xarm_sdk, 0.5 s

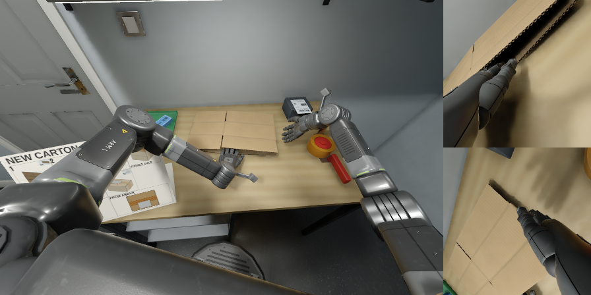R 631 -88 143, 12 94 -31, 42 -33 -84, 30, tips 55 104 74, 27 143 97, 4 153 102, -18 145 97, -40 123 85. L 463 68 -26, 15 1 -99, -99 -4 -15, 30, tips 55 -104 74, 27 -144 96, 4 -154 100, -18 -144 97, -40 -123 85. Base. Head 14 52. Camera 66 17 645, 60 15 -79, 24 -97 0
right.set_servo_cartesian([630.8, -87.9, 142.7, -110.3, -25.8, 2.1])
right.set_gripper_position(262)
right.move_thumb(55.1, 103.7, 74.1)
right.move_index(26.9, 143.3, 97.1)
right.move_middle(4.1, 153.3, 101.8)
right.move_ring(-17.8, 144.6, 97.3)
right.move_little(-39.8, 122.6, 85.4)
left.set_servo_cartesian([462.7, 67.6, -26.0, -171.6, 0.2, -87.9])
left.set_gripper_position(267)
left.move_thumb(55.4, -104.1, 73.9)
left.move_index(27.0, -144.3, 96.3)
left.move_middle(4.5, -154.2, 100.4)
left.move_ring(-17.7, -144.2, 97.5)
left.move_little(-39.6, -122.7, 84.9)
base.move(0.0, 0.0, 0.0)
head.move(13.7, 51.7)

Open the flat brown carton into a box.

right.set_servo_cartesian([636.1, -93.3, 117.1, -96.1, -23.6, -3.5])
right.set_gripper_position(264)
right.move_thumb(55.8, 103.5, 74.2)
right.move_middle(4.4, 154.1, 101.2)
right.move_ring(-17.9, 144.6, 97.3)
right.move_little(-40.1, 122.3, 85.3)
left.set_servo_cartesian([458.2, 67.3, -32.1, -174.0, 0.1, -88.1])
left.set_gripper_position(130)
left.move_thumb(55.1, -103.7, 74.1)
left.move_index(26.9, -144.4, 96.3)
left.move_middle(6.5, -141.5, 113.4)
left.move_ring(-17.7, -144.3, 98.5)
left.move_little(-39.6, -122.8, 84.8)
